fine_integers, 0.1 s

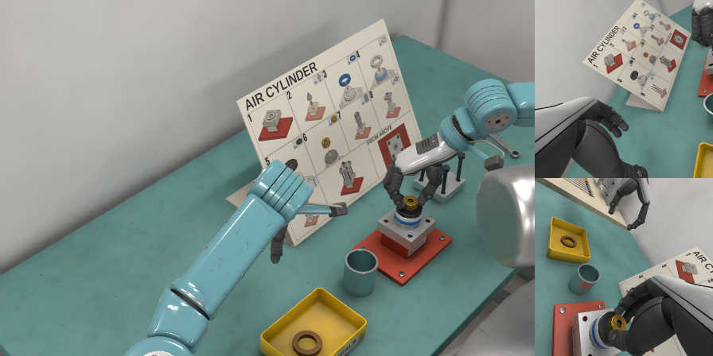R 514 -102 126, 0 -1 -100, 56 83 -1, 19, tips 15 30 124, 24 65 125, 6 64 125. L 525 190 172, 0 0 -100, -96 28 0, 57, tips 15 -10 124, 21 -83 126, 4 -83 125. Base. Camera -159 616 1005, 64 -40 -66, -52 -85 0
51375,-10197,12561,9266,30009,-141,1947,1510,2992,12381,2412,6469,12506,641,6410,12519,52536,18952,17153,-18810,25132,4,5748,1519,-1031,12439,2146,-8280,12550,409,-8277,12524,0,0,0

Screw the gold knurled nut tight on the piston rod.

51400,-10162,12567,15527,27302,-11,462,1613,4239,12050,2277,5853,12372,619,5748,12276,52564,18932,17212,-18804,25126,4,5813,1525,-1017,12439,2142,-8300,12551,414,-8290,12523,18,-1,-1
